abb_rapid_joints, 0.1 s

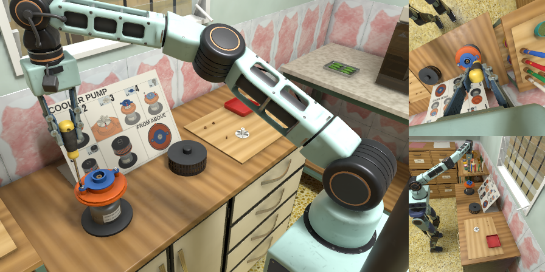R joints -5 63 81 48 115 -102 -118, 577 316 1185, 1 -1 -100, 15 99 -1, 31. Torso joints 445. Base. Camera -81 547 1637, 56 -59 -59, -71 -70 3
MoveAbsJ [-5.1,63.0,81.4,47.9,115.3,-101.9,-118.0], vmax, fine, tool0;
g_MoveTo 30.8;
Set_torso [445.1];
Set_base [0.0,0.0,0.0];

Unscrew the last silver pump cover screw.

MoveAbsJ [-4.9,61.8,79.2,48.6,117.7,-100.7,-93.4], vmax, fine, tool0;
g_MoveTo 22.0;
Set_base [0.0,0.1,0.0];
